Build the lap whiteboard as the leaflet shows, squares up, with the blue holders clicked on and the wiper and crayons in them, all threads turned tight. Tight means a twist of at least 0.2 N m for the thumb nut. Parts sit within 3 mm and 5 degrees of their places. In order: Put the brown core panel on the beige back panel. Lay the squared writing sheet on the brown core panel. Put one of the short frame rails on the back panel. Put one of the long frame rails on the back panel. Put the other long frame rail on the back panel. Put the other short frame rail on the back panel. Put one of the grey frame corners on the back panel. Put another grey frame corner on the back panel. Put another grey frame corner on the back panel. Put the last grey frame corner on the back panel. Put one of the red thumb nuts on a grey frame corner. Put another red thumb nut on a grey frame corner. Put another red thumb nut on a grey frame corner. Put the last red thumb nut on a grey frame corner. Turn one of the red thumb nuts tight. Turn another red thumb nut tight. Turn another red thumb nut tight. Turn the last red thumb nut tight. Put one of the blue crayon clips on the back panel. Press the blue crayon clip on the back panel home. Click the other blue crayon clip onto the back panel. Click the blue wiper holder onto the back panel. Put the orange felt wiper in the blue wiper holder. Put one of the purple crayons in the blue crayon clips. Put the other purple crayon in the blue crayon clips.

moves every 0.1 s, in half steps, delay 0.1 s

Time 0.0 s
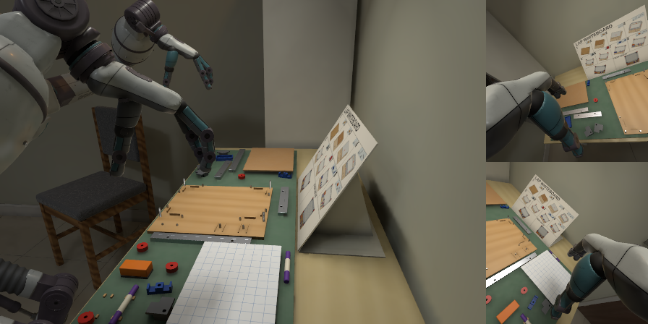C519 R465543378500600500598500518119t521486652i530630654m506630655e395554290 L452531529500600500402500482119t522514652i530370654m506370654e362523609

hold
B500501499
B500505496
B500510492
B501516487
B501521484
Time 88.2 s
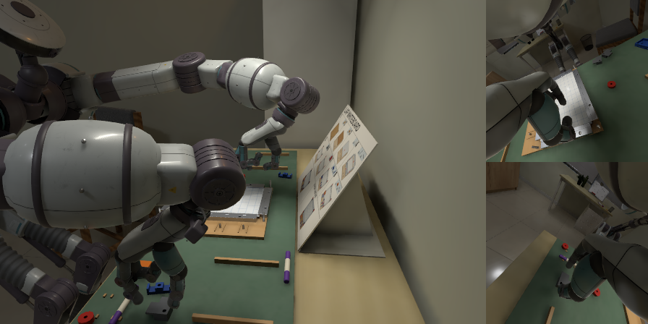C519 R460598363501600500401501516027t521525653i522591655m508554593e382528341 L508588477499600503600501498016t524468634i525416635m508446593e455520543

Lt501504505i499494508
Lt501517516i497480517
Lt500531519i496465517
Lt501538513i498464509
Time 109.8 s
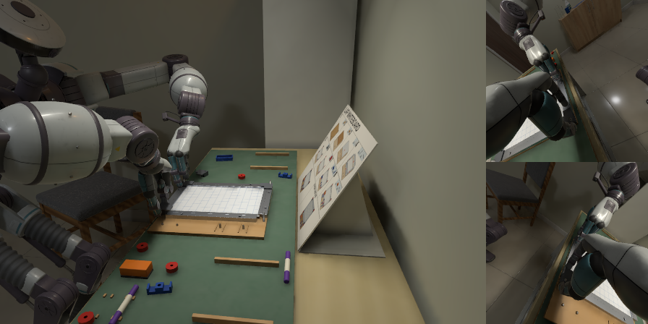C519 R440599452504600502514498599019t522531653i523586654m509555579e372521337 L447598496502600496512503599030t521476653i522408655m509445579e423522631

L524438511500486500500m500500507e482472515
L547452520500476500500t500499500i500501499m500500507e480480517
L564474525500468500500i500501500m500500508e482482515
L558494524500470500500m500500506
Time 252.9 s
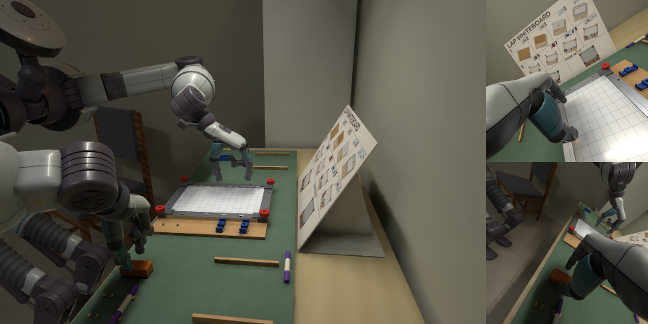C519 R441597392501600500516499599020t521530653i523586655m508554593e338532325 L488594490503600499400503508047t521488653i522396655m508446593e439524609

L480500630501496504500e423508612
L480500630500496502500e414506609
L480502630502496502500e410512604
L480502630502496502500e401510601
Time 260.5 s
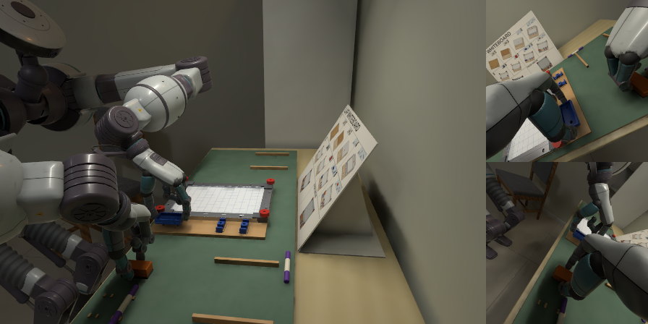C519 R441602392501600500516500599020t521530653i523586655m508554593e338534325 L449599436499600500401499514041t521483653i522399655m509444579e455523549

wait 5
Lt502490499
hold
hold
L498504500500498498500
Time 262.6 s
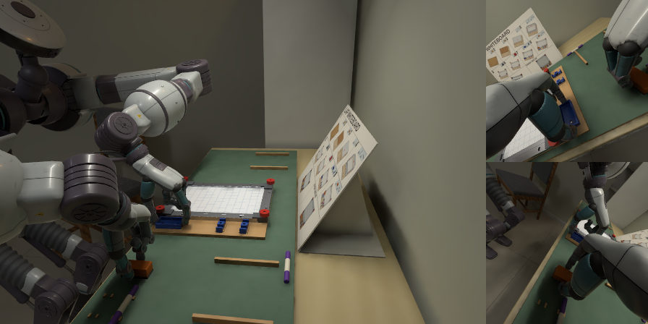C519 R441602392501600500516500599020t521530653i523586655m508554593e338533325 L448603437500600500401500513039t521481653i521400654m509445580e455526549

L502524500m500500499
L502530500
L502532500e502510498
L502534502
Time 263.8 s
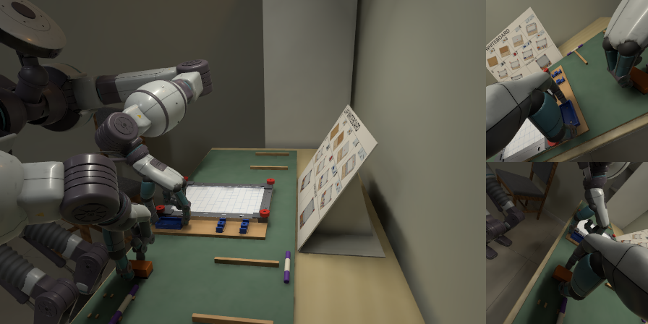C519 R441602392501600500516500599020t521530653i523586655m508554593e338534325 L449603437500600500401500513039t521481653i521400654m509444579e456526549

Rt500501500i500499500 Lt503469494i504530495
Rt500505500i500496500 L500500500500498500500t501489499i501510499
Lt500501500i500499500
Ri500496500 L500500500500500500500
Rt500504500i501495500 Lt500501500
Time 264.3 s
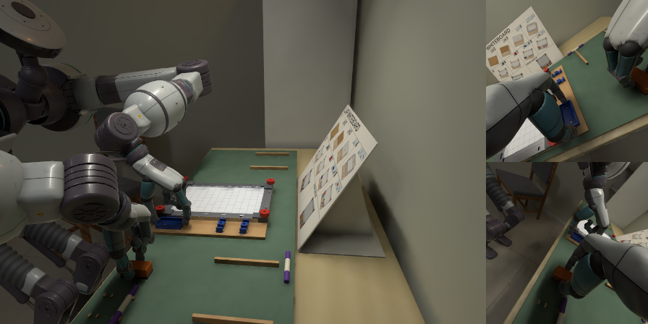C519 R441602392501600500516500599014t522534653i523583655m508554593e338534325 L449603437500600500401500513042t521484653i522398655m509444579e456526548

Rt500501500i500498500 Li500499500
Rt500505499i501494499m500500498 Lt500502500i500498500
Rt501509497i501490497m500499496 L500498500t500507500i500494500m500501504
Rt501511497i502489497 L500484500t500508500i500494500m500501508e498484502
R500498500t501512497i502488497m500500496 L500466500t500505500i500497500m500502509e496472503
R500482500m500500496 L500440500t501500500i500501500m500500508e495460505
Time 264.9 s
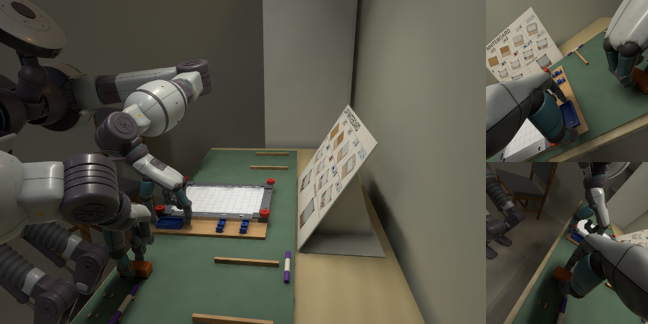C519 R441602392501600500516500599011t522535653i523581655m508553589e338533326 L449601437500600500401500513051t521491653i521392655m509446585e455523549

R501468504m500500496 L501424504500502500500m500500506e494456513
R503448520i501489497m500500496 L510412525500506500500i500502500e492452546
R508440545e521482503 L521414551500510500500t500499500m500500502e489456578
R516454583m500500496e546476510 L532444586500516502500i500501500m500500501e486478617
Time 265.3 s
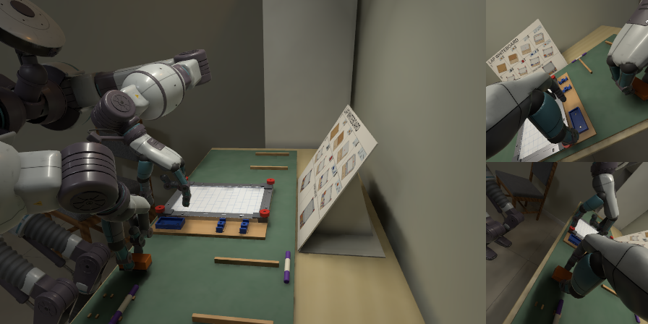C519 R441594394501600501516499599011t522536653i523581655m509554584e340531326 L450585439501600500401501516049t522490653i522394655m509446592e454514557

R523478616e569476516 L542476609500520502500e476496645
R523498632m500501497e584482520 L545500621500524502500e468514658
R525500632e588480526 L547500619500524500500e456518660
R521504620e587482528 L543502617500524500500e445520653
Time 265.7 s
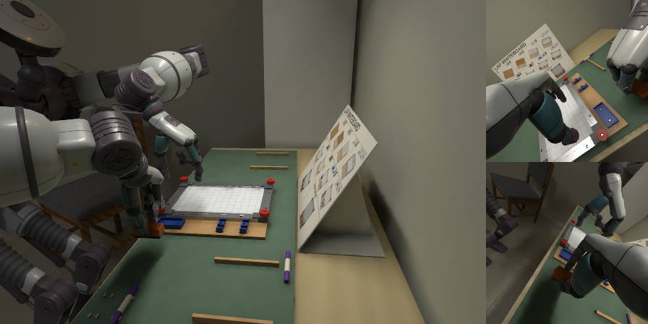C519 R446590418500600500515500599011t522536653i523581655m509554580e356526330 L458580461500600500405500530049t522489653i522394655m509446592e447515588

R517510605m500501498e577488530 L543500617500522500500e436518650
R512518569e551496521 L543500619498522502500e429522639
R507520533 L545500619498522502500e422524630
R501516510 L545500617500522500500e418524621
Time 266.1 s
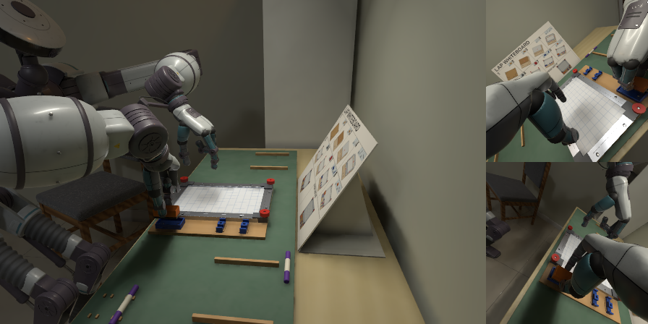C519 R449592436500600500515500599012t522536653i523581655m509556578e368524334 L467580486500600500411500545049t522489653i522394655m509446592e433519617

R500508502 L543500615500522500500e418524605
R500504500 L543500617500524502500e415526599
L545500619500524502500e416522589
L545500619500522500500e420516576
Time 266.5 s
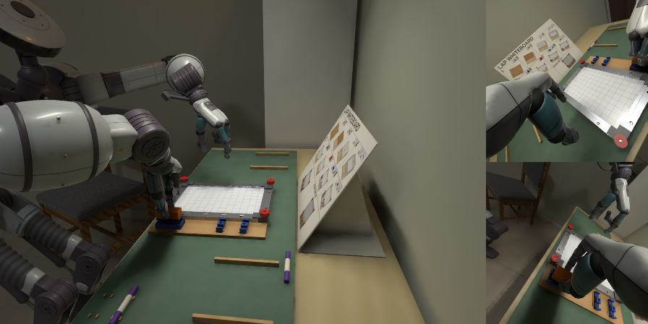C519 R449594437501600501515499599012t522536653i523581655m509556578e368525334 L476580510500600500420500560049t522489653i522394655m509446592e416524637

L543500615500522500500
L539502606500520500500
L535502590500518500500
L525510561500512502500
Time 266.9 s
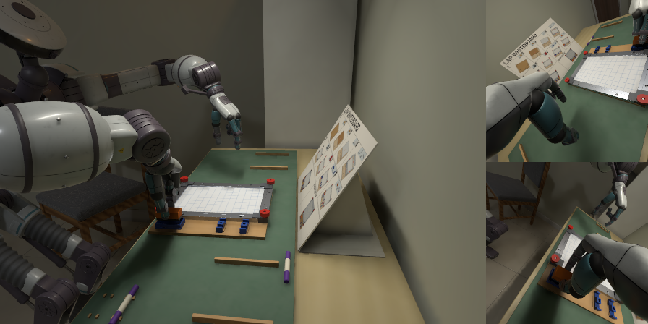C519 R449594437501600501515499599012t522536653i523581655m509556578e368525334 L485581532500600500430500571049t521489653i522394655m509446592e403528648

L515512536500506502500
L506510513e493498505
hold
hold
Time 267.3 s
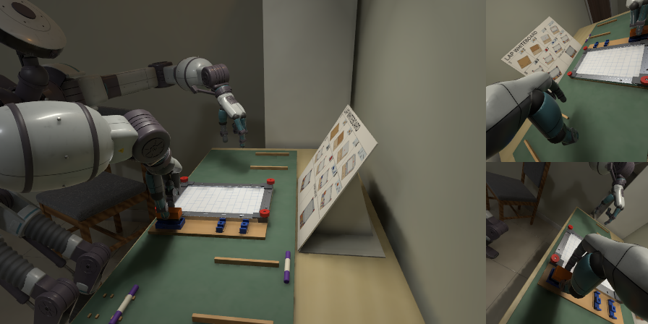C519 R450594437501600501515499599012t522536653i523581655m509556578e368524334 L488582539499600500433500574049t521489653i522394655m509446592e401529649

hold
R500502500509500507500 L500500500
R500504498518502512500 L500500500
R501510494522502515500
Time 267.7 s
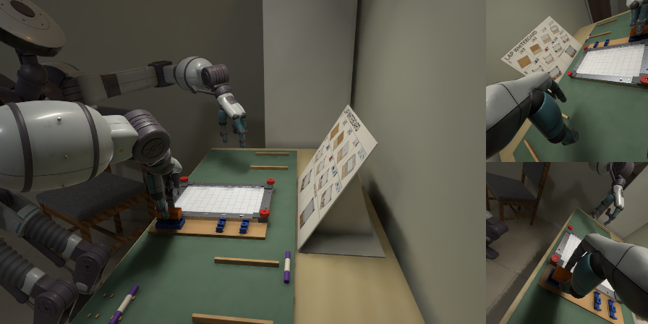C519 R449594437498600504516496599012t522536653i523581655m509556578e367527334 L487582539499600500433500574049t521489653i522394655m509446592e401529649

R505510493520502513500 L500500498500502500500
R507508493 L500500500
R505504495502500502500
R502504500491500493500
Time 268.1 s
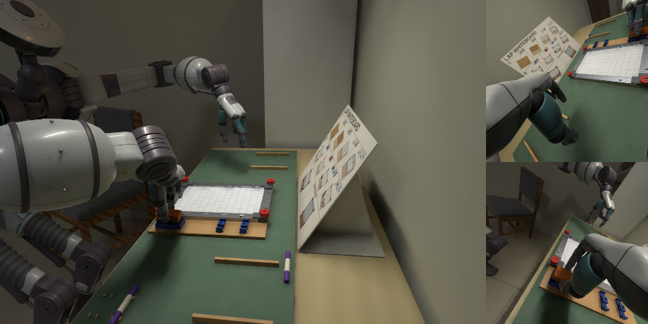C519 R450596436491598515517487598012t522536653i523581655m509556578e367530334 L488582539499600500433500574049t521489653i522394655m509446592e401529649

R497508505484500486500
R493510509480498485500
R493510509480498487500
R495508507487500492500
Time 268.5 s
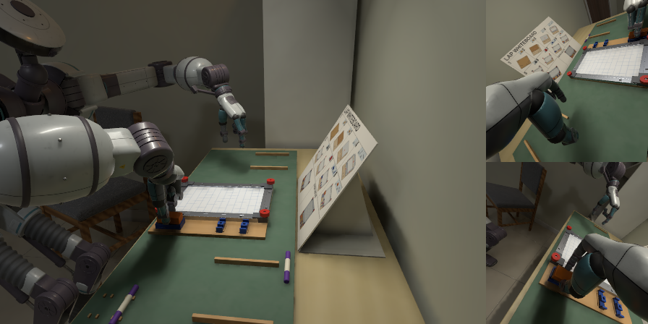C519 R449597436499600504516496599012t522536653i523581655m509556578e368527334 L487582539499600500433500574049t521489653i522394655m509446592e401529649

hold
hold
hold
Rt502509498i501492498
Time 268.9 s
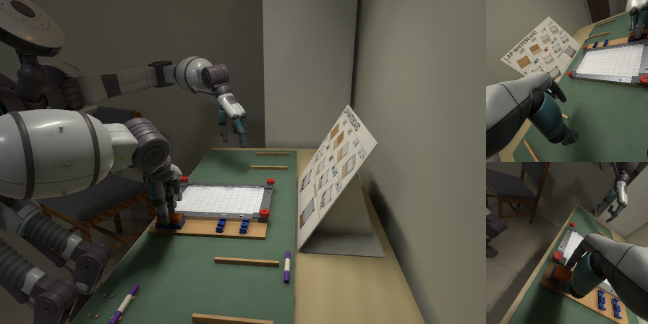C519 R449598437501600500516500599012t522536653i523581654m509556578e368527334 L487582539499600500433500574049t521489653i522394655m509446592e401529649

R500500500500498500500t500503499i500497499
Rt500499500i500501500
R500500500500500500500
Rt500499500i500501500
Rt500499500
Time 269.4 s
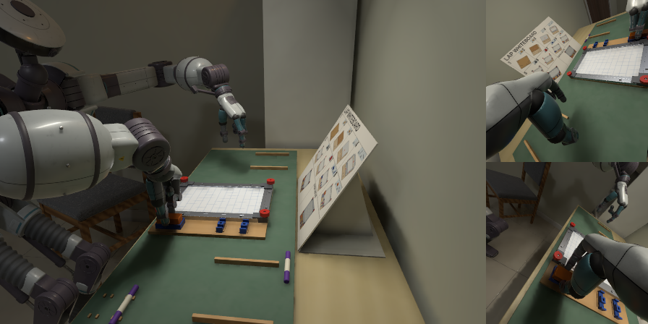C519 R449598437501600500516499599015t521534653i523583655m509556578e368527334 L487582539499600500433500574049t521489653i522394655m509446592e401529649

Rt500497500i500503500
R500498500t500497500
R500484500m500500501
R499470496m500499507e496484499 Le500502500
R499470476t500499500m500498509
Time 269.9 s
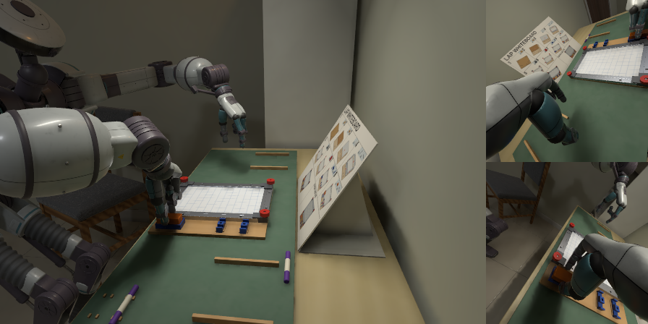C519 R449595437501600500516499599019t521531653i523586655m509555580e367526334 L488582539499600500433500574049t521489653i522394655m509446592e401529649

R496480454m500498509
R495488438m500500507
R493494438m500501506
R496498454m500500503
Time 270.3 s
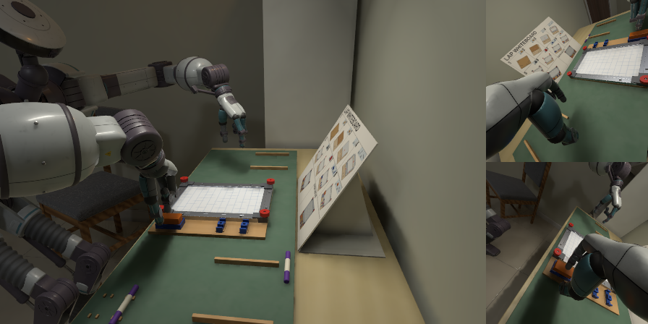C519 R448592426502600501516499599019t521530653i523586655m509554591e359527331 L487582539499600500433500574049t521489653i522394655m509446592e401529649

R498498472m500500502e485494494
Re496490501
hold
hold
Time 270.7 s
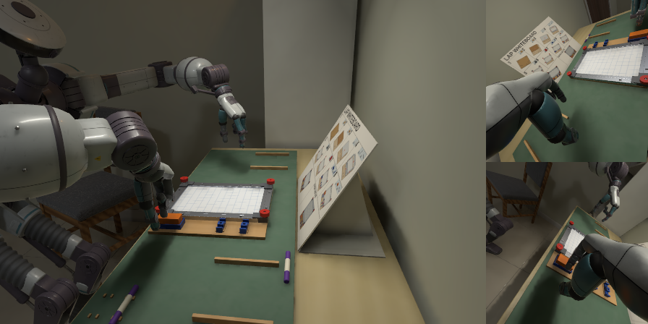C519 R448592422501600500516499599019t521530653i523586655m509554592e357526330 L488582539499600500433500574049t521489653i522394655m509446592e401529649

R500502498
hold
R500500500
R499496492t500496500i499504500
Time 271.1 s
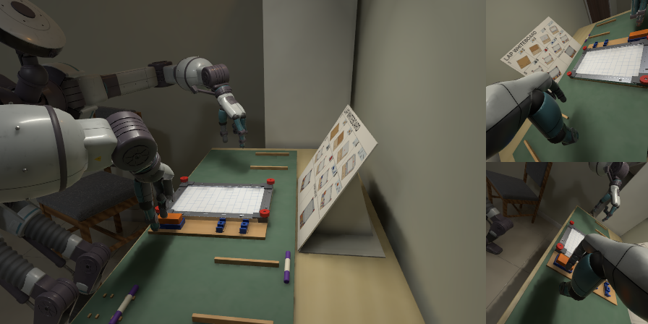C519 R448592422501600500516500599019t521530653i523586655m509554592e357526330 L487582539499600500433500574049t521489653i522394655m509446592e401529649

R498488474t500492500i498508500
R496486442t500489500i498510500
R491490410t500488500i499511500
R488496387t500488500i500511500e441514484
